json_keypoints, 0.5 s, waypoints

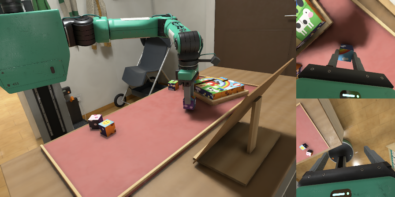R 515 -199 330, 0 0 -100, 0 -100 0, 110. L 517 502 60, -1 1 -100, 61 -80 -1, 39. Base. Camera 1077 73 385, -83 38 -41, 46 88 -11
{"right": {"points": [515.4, -198.3, 450.2, 515.1, -133.5, 330.0, 515.0, -263.5, 330.3]}, "left": {"points": [518.3, 501.3, 180.0, 534.8, 478.6, 59.7, 499.0, 525.7, 60.4]}, "base": [0.0, 0.0, 0.000]}

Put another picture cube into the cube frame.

{"right": {"points": [514.8, -198.9, 450.3, 514.7, -134.0, 330.2, 514.6, -264.0, 330.4]}, "left": {"points": [501.0, 533.8, 229.4, 509.8, 508.8, 109.1, 490.4, 560.5, 109.6]}}
